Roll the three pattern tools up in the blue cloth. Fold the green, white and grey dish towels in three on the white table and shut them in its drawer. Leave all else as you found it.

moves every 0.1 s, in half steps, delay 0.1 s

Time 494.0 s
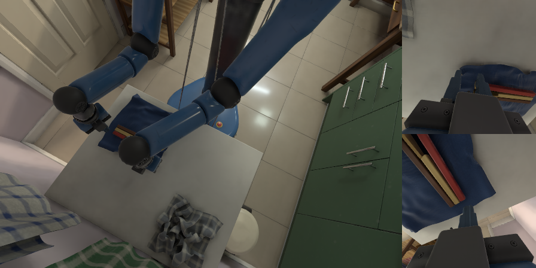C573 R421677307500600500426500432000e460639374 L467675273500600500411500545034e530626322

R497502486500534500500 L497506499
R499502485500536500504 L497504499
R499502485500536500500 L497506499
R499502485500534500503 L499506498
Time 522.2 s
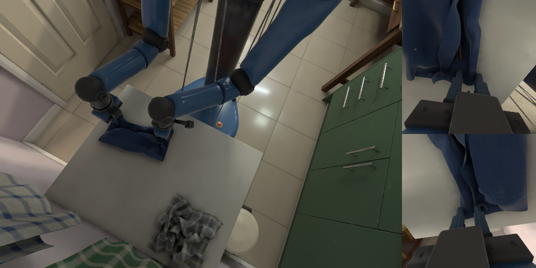C573 R428685321500600500455500411023e468644387 L481685306500600500529500596028e550642343

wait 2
R500502500 L500502500
R500504500 L500504500
R500506500 L500506500
R500508500502500499497 L500508500500500500495
hold
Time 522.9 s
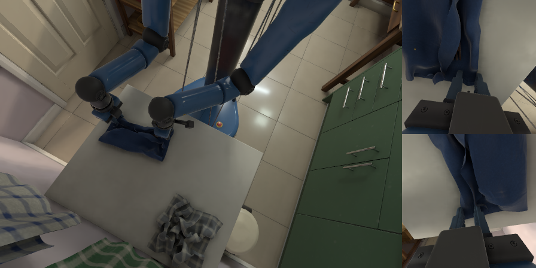C573 R428685321500600500455500411023e468644387 L481685306500600500529500596028e550642343

R498506501 L501506502
hold
R501506502
hold
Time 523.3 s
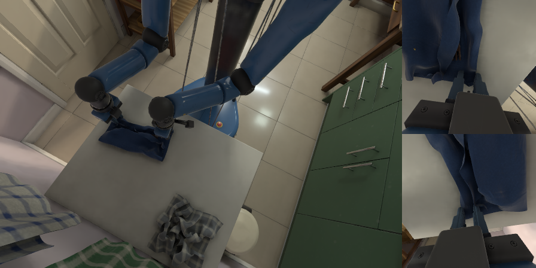C573 R428685321500600500455500411020e468644387 L481685306500600500529500596024e550642343

R501506502502500499495 L502508499502500499494
hold
R501508502502500499496 L501506502499500498495
R502508504
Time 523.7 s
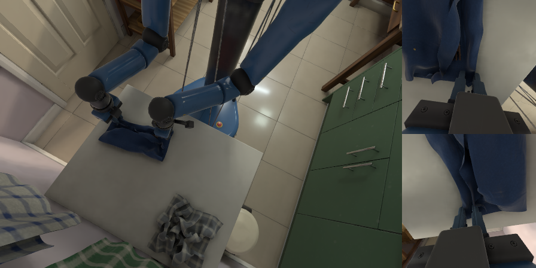C573 R428685321500600500455500411016e468644387 L481685306500600500529500596018e550642343

R502506504503500501496 L501506502502500499495
R502506504 L501508502
R502508504502500499497 L501508502500500500497
hold
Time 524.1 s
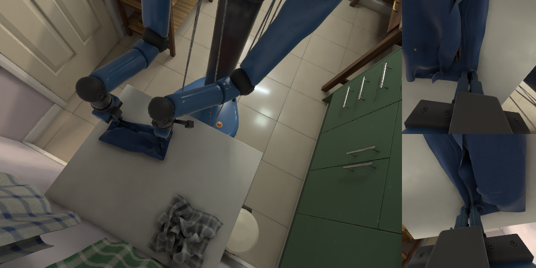C573 R428685321500600500455500411007e468644387 L481685306500600500529500596005e549642343

L504506503502500499500
R501506506
L501508502
R502508504
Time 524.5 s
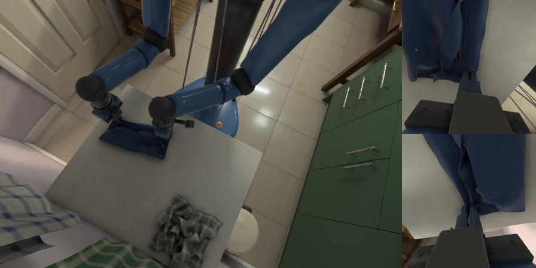C573 R428685321500600500455500411007e468644388 L481685306500600500529500596004e550642343

hold
hold
L501506502
R502506504
L501508502
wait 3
R501508502
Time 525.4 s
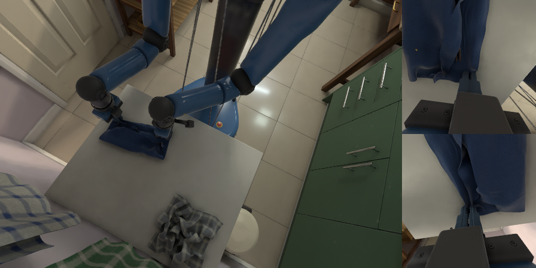C573 R429685321500600500455500411007e469644388 L481685306500600500529500596004e550642343

L501506502
hold
R501506502 L501508502
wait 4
R501508502
hold
R501506502
hold
hold
L501506502
R501508502
L501508502
R501506502
hold
hold
hold
R501508502
hold
R501506502
hold
hold
hold
R501508502 L501506502
hold
R501506502 L501508502
hold
hold
hold
R501508502
hold
R501506502
hold
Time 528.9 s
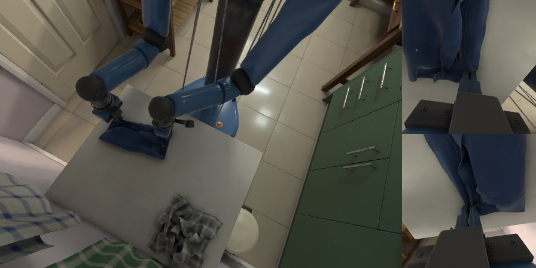C573 R429685321500600500455500411007e469644388 L481685306500600500529500596004e550642343

hold
R501508502
hold
R501506502
hold
hold
R501508502
hold
R501506502
L501506502
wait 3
R501504502
L501504502
hold
R501502502 L501502502
